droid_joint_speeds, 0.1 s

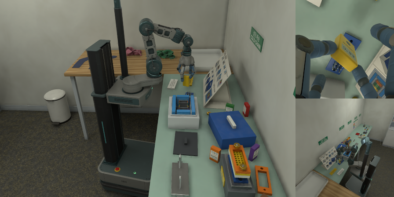R joints -32 14 -16 135 -1 61 34, 420 161 999, 1 1 -100, 96 -28 0, 43, tips 0 -31 157, 67 0 160, 0 31 157, -65 0 159. Torso joints 592. Base. Camera 643 -1448 1789, -27 81 -52, 96 28 -5

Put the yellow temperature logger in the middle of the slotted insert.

[0.14, 0.30, -0.14, -0.02, -0.03, 0.15, 0.52, 0.82, 0.000, 0.000, 0.000, 0.000, 0.000, 0.000, 0.000, 0.000, 0.000, 0.000, 0.000, 0.000, 0.000, 0.000, 0.000, 0.00]
